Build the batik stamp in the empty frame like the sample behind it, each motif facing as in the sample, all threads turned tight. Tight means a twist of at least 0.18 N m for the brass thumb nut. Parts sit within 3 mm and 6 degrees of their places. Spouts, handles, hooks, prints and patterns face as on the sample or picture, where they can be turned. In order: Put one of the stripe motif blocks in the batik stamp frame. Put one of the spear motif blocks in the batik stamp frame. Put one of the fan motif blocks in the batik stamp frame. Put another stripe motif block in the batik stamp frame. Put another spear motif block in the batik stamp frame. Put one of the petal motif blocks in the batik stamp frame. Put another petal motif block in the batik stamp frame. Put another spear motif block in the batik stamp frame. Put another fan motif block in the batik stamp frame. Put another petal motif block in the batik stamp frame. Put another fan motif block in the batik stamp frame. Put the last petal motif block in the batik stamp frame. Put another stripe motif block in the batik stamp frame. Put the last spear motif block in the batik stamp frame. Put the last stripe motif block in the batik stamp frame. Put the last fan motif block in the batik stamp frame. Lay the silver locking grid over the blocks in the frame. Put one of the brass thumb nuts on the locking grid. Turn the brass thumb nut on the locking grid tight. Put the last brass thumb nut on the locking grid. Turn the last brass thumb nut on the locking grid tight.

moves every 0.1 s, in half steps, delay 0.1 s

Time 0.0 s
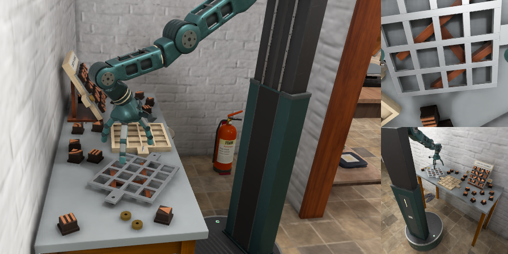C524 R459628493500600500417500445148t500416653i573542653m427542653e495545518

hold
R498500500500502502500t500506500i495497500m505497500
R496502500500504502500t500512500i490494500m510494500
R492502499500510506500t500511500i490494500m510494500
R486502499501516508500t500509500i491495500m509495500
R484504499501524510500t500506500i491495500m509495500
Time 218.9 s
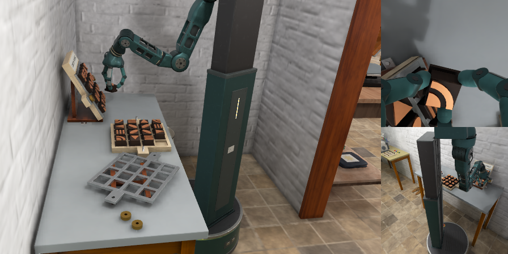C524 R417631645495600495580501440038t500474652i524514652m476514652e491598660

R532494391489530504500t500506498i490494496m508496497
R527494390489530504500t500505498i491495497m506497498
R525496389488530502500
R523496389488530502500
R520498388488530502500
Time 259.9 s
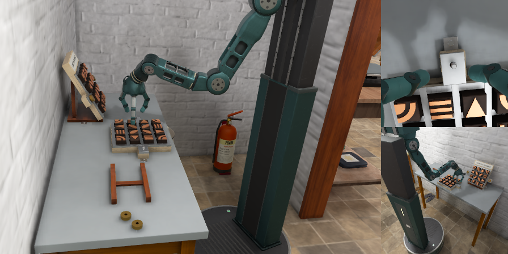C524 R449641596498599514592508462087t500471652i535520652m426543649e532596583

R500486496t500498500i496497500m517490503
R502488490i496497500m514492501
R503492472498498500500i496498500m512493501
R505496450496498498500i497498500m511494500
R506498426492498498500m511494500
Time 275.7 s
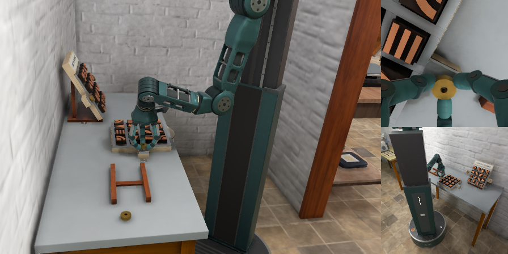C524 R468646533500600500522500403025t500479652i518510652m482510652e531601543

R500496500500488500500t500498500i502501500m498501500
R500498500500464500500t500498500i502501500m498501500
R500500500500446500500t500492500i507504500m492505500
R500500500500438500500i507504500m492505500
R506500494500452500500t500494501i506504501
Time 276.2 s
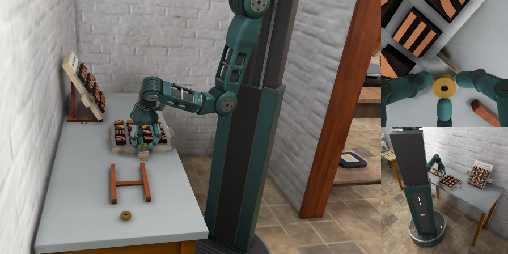C524 R468646533500600500547500412036t500473652i523513652m478513652e534602544

R514500485502476501500t500497501
R526500483
R541500494499500502500i501501500
R547502495498500499500
R543502481
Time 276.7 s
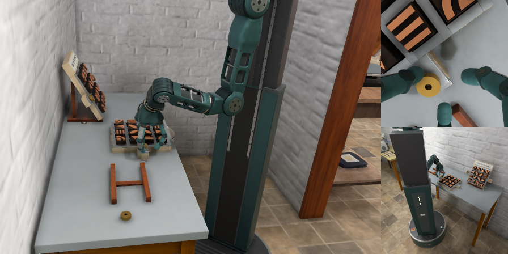C524 R474646531499600500561501421050t500463654i527516653m473516652e541603546

R525502461t500506499
R499502451t500507498
R473502454t500506498
R451500469m499500501
R450500494
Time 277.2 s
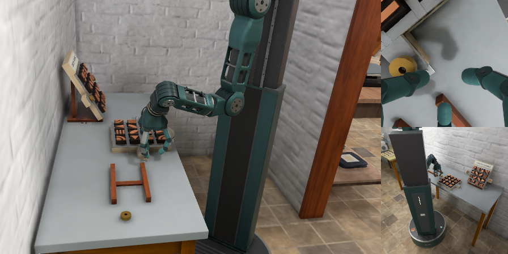C524 R476646522500600500561500421045t500471651i528516653m473516652e540603545

R460500521t500498501
R482500538t500497501
R503498546
R527500541t500496501
R549502531
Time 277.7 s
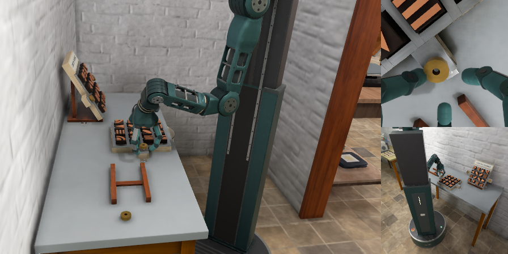C524 R469646528500600499561500421049t500466653i528516653m472516653e536602544

R556502507
R548502482t500504499
R525502461t500506499
R499502451
R473500454t500506499
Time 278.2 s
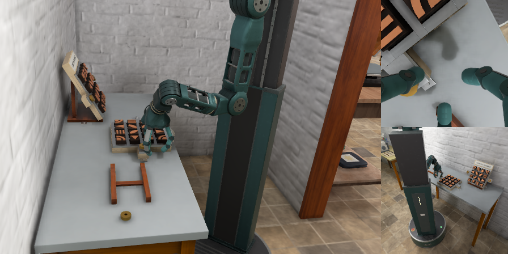C524 R479647527500600500561500420049t500466653i528516653m472516653e544603548

R452498467
R450500494
R458500520t500498501
R481500537t500497501
R503498546
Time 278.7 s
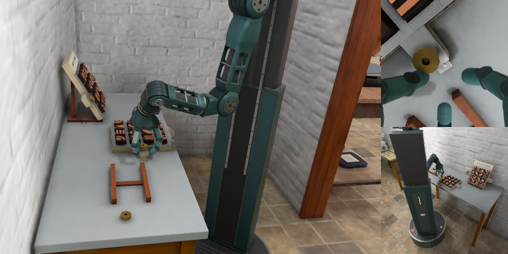C524 R469647524500600500561499421046t500471652i528516653m472516653e536602543

R527500541
R547502530t500499500
R553502508t500502499
R548502482
R528502461t500505498
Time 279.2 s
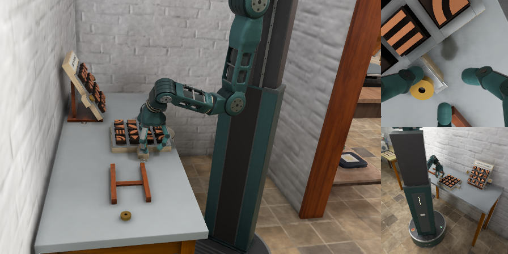C524 R476646531500600500561500421051t500463654i528516653m472516653e543603547

R501500450t500507498
R473500454t500507498
R450500466
R448500493
R459500518t500498501
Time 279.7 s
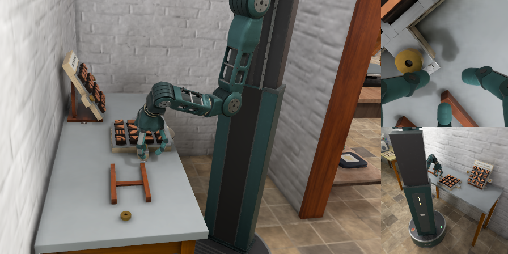C524 R473647521500600500561500421046t500471651i528516653m472516653e538602544

R482500538t500497501
R504498544t500497501
R527500541t500497501
R549502531
R554502506
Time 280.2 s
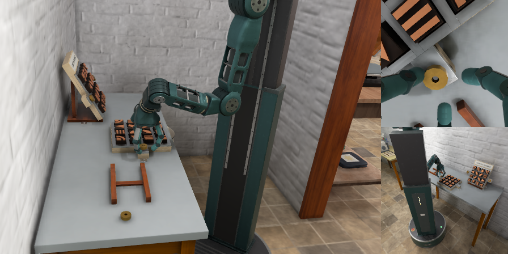C524 R471647530500600500561500421050t500464653i528516653m472516653e538603545

R548502482
R528502461t500505499
R501500450t500506499
R474500453t500506499
R450500466t500503500
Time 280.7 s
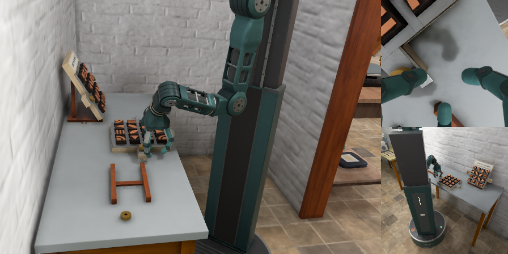C524 R478647524500600500560500420047t500470652i528516653m472516653e543603547

R448502490
R451500513t500498500
R467498520t500497500
R484498512
hold
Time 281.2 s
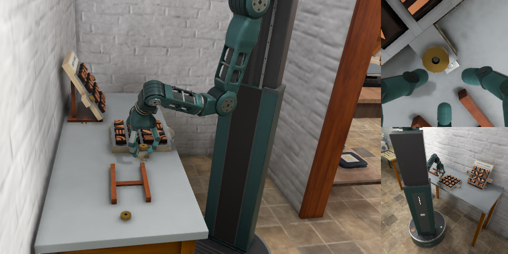C524 R467647524501600500561499421047t500469652i528516653m472516653e534602542

hold
hold
hold
R507498504
R512498512
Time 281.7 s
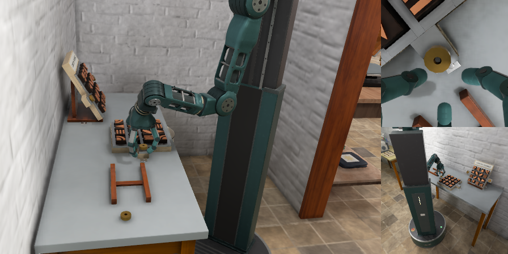C524 R467647524500600500561500421048t500468652i528516653m472516653e534602542

R518500524
R523500536
R538500534
R552502521
R551502495t500505499
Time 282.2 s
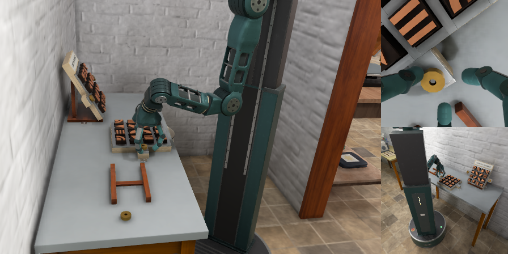C524 R472647531500600500561500421051t500463653i528516653m472516653e540603546

R539502469t500507499
R513500454t500507499
R485500450t500507499
R461500463t500504499
R449500480
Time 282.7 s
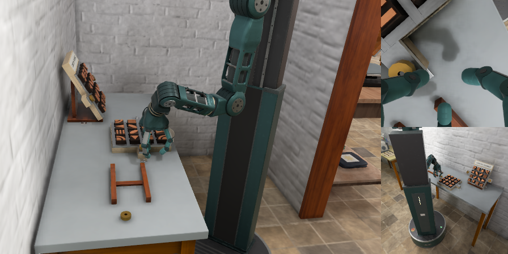C524 R477647523500600500561500421046t500471652i528516653m472516653e542603546

R456500509t500498500
R469500529t500496501
R492500542
R515500546t500496501
R538500538t500496501
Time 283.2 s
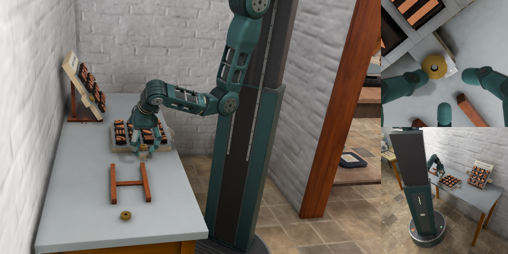C524 R468647527500600499561500421047t500468653i528516653m472516653e536602544

R554502522
R552502493t500503499
R539502469t500505499
R513500454
R487500451t500506498
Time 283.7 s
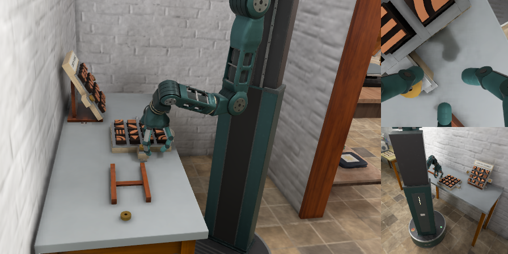C524 R479647528500600500561500421050t500464653i528516653m472516653e544603548

R461498459t500505499
R446500478
R447500504t500499501
R457500519t500498501
R476498518t500498500
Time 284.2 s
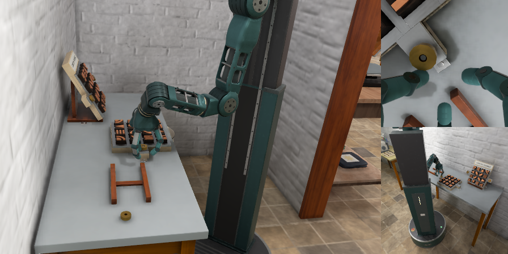C524 R469647523501600500561500421046t500470652i528516653m472516653e535602542

Rt500498500
hold
hold
hold
hold
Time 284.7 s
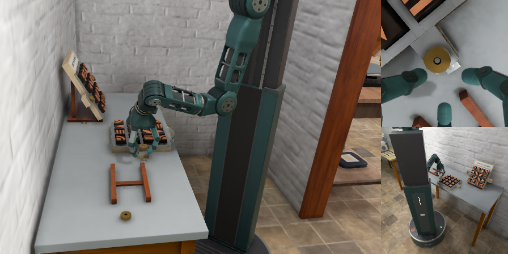C524 R467647524500600500561500421048t500468652i528516653m472516653e534602542

R505500503
R511500509
R518500524
R525500537
R537500536
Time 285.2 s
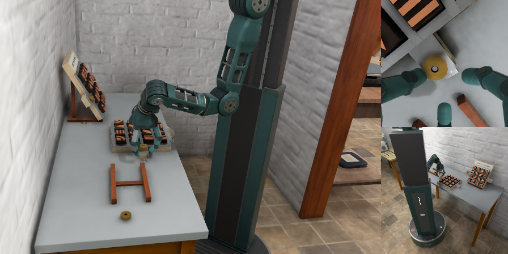C524 R469647527499600499561500421048t500467653i528516653m472516653e536602544

R551502520
R551502495t500505499
R538500471t500506499
R513500454t500507499
R485500450
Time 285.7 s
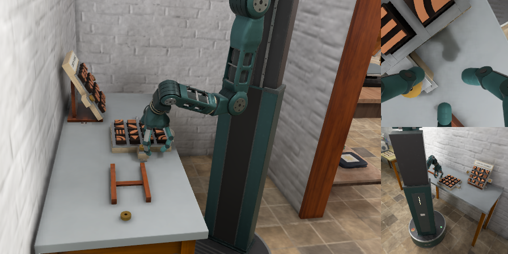C524 R479647528500600500561500421049t500465653i528516653m472516653e544603548

R460500461t500505499
R449500480t500501499
R456500509t500498500
R468500530
R491498543t500497501
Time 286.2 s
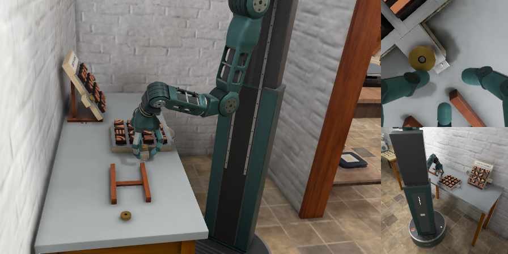C524 R470647523500600500561499421045t500472651i528516653m472516653e536602543

R508500551t500495502
R509502549t500493502
R504506541t500493501
R499502522t500497500
Rt500501500
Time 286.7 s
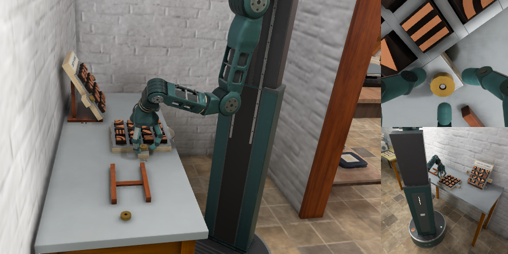C524 R468648533500600499561499421049t500466653i528516653m472516653e538603546

hold
hold
hold
hold
R501500503
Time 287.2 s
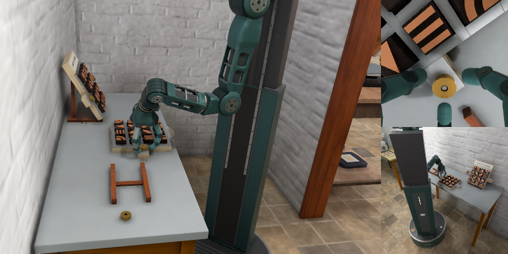C524 R468648533500600500561500421048t500468653i528516653m472516653e538603546

hold
R500500500
hold
hold
R502498501t500504500i497498500m503498500
R500496500500494500500t500504498i495497498m505497498
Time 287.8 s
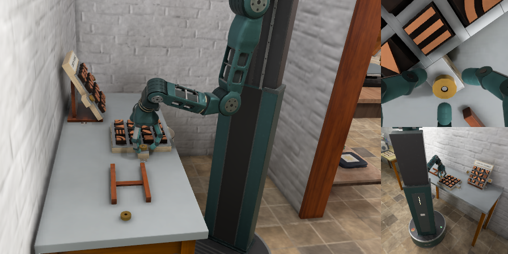C524 R468648533500600500561500421048t500468653i528516653m472516653e538603546

R500496500500464500500t500514495i483490493m517490493
R500498500500432500500t500501500i499500500m502499500
R502500501500414500500t500508498i491495497m510494496
R500500500499410502500t500495502i506503503m494504503
R500500500499410502500
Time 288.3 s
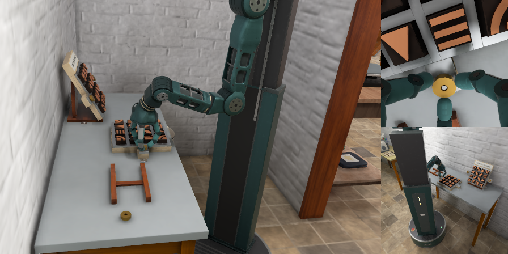C524 R468647533501600500587499450029t500476651i520511650m481511650e543603548

R499500502499416502500t500495502i507504503m493504503
R499498502499446502500i503502501
R500500500500478500500i501500500m499501500
hold
R500500500
